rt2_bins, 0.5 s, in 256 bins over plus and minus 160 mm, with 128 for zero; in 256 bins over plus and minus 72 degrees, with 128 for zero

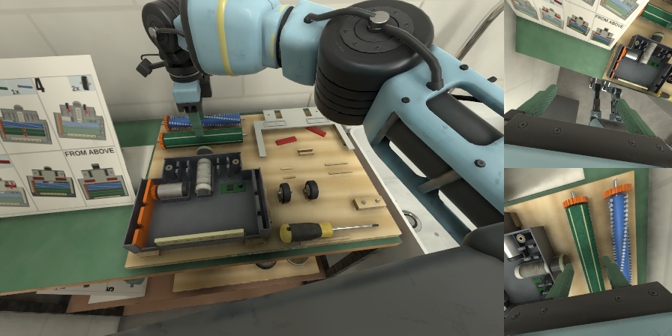R 612 32 91, -1 0 -100, 100 -9 -1, 54. L 357 278 311, 0 0 -100, 0 -100 0, 110. Base. Head -12 52. Camera 199 -16 412, 60 -13 -79, -21 -98 0

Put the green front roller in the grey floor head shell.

0 129 127 119 129 127 128 129 128 128 128 128 128 128 0 128 128 128 128 128
